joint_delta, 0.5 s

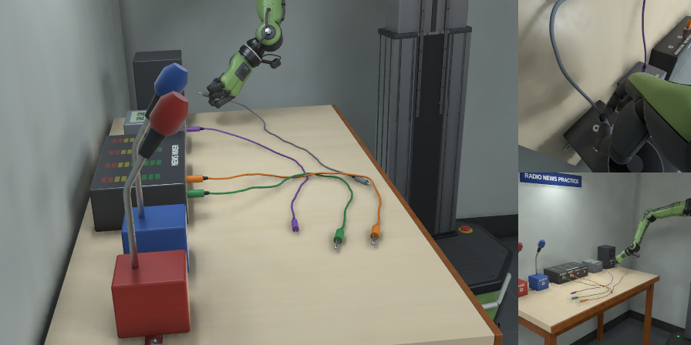R joints -61 71 80 -45 47, 74 -728 875, -56 -70 -45, 82 -36 -45, 1, tips 18 35 106, 20 57 108, 7 45 62, -10 43 56. Torso joints 811. Base. Camera 1769 -1071 1361, -89 25 -38, 28 96 -3

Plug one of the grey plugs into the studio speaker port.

R500491406715516499t502509496i501491494m500500500r500500500 B500500500
